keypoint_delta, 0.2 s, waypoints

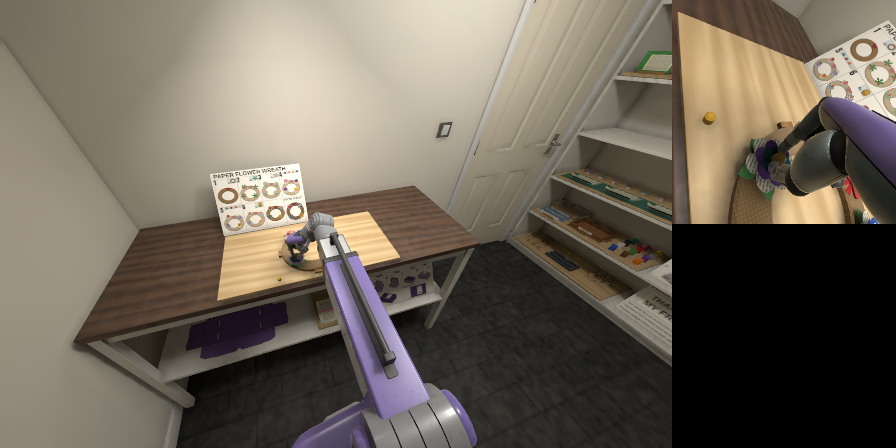R -157 656 623, -2 100 3, -89 -3 46, 0, tips 15 38 122, 15 66 123, 6 35 82, -8 29 74, -18 32 65. Base. Camera 735, 0 62 78, 100 0 0

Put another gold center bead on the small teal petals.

R500500500504500498496500502t500499500i500501500m500500500r500501500l501500500 B500500500
